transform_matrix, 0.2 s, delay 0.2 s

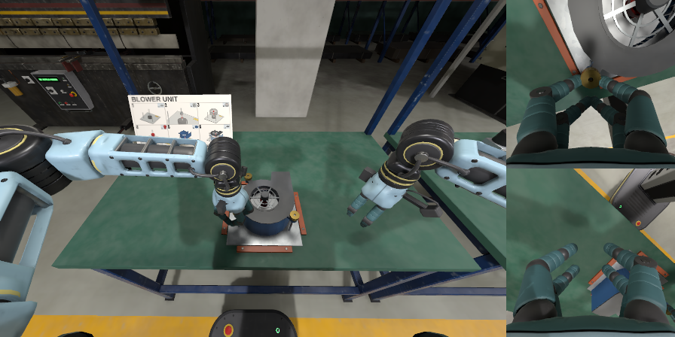R 358 -289 154, 0 0 -100, -60 80 0, 35, tips 18 -26 131, 19 26 131, -19 25 131, -19 -25 131. L 370 55 109, -1 0 -100, -38 -93 0, 18, tips 18 17 129, 19 -18 130, -19 -4 131, -19 5 130. Base. Head 0 46. Camera 133 -1 550, 70 0 -72, 0 -100 0
right matrix: -0.800 -0.599 -0.004 0.358 -0.599 0.800 -0.004 -0.289 0.006 -0.001 -1.000 0.154; gripper: 0.035; thumb: 0.018 -0.026 0.131; index: 0.019 0.026 0.131; middle: -0.019 0.025 0.131; ring: -0.019 -0.025 0.131
left matrix: 0.927 -0.375 -0.005 0.370 -0.375 -0.927 -0.001 0.055 -0.004 0.003 -1.000 0.109; gripper: 0.018; thumb: 0.018 0.017 0.129; index: 0.019 -0.018 0.130; middle: -0.019 -0.004 0.131; ring: -0.019 0.005 0.130
base: 0.000 0.000 0.000
head: 0.000 0.800

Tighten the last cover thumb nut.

right matrix: -0.800 -0.599 -0.005 0.359 -0.599 0.800 -0.005 -0.289 0.007 -0.001 -1.000 0.154
left matrix: 0.783 -0.622 0.001 0.374 -0.622 -0.783 0.003 0.060 -0.001 -0.003 -1.000 0.110; gripper: 0.003; thumb: 0.018 -0.012 0.113; index: 0.019 0.026 0.098; middle: -0.019 0.038 0.092; ring: -0.019 -0.037 0.093
